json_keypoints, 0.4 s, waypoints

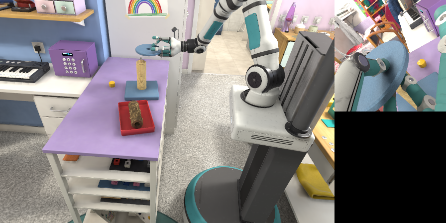R 599 -278 1069, 97 20 -11, -10 -3 -99, 6, tips 0 -15 145, 90 -29 145, 6 7 145, -6 7 145, -89 -29 145. Base. Camera 308 875 1505, 14 -80 -59, -98 -20 4
{"arm": {"points": [482.3, -303.0, 1081.3, 600.5, -278.0, 1081.8, 597.8, -278.9, 1055.6], "thumb": [0.0, -14.9, 145.2], "index": [89.6, -29.1, 145.0], "middle": [5.8, 7.2, 145.5], "ring": [-6.0, 7.3, 145.3], "little": [-89.3, -29.1, 144.6]}, "base": [0.0, 0.0, 0.000]}

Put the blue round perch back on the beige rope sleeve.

{"arm": {"points": [524.0, -300.2, 1058.5, 641.8, -275.0, 1059.1, 640.1, -274.4, 1039.2], "thumb": [2.0, 7.2, 129.7], "index": [90.1, -29.4, 144.9], "middle": [-2.2, -3.1, 138.1], "ring": [1.4, -10.0, 134.0], "little": [-89.8, -29.3, 144.5]}, "base": [-0.1, 0.1, 0.000]}
